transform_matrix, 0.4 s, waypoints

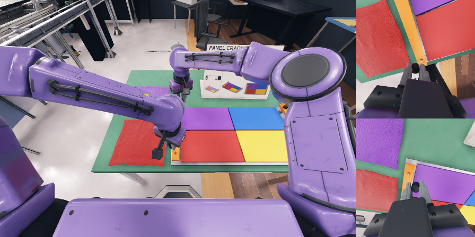R 553 -13 121, 0 0 -100, 38 -92 0, 21. L 312 28 121, 1 1 -100, -49 -87 -1, 21. Base. Head 0 54. Camera 123 0 560, 58 0 -81, 0 -100 0
right matrix: 0.924 0.382 -0.005 0.553 0.382 -0.924 -0.002 -0.013 -0.005 0.000 -1.000 0.121; gripper: 0.021
left matrix: 0.872 -0.490 0.005 0.312 -0.490 -0.872 0.007 0.028 0.001 -0.009 -1.000 0.121; gripper: 0.021
base: 0.000 0.000 0.000
head: 0.002 0.949

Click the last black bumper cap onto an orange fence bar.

right matrix: 0.915 0.403 0.002 0.563 0.403 -0.915 0.000 0.012 0.002 0.001 -1.000 0.115; gripper: 0.011
left matrix: 0.843 -0.538 0.005 0.301 -0.538 -0.843 -0.001 0.010 0.005 -0.002 -1.000 0.116; gripper: 0.000
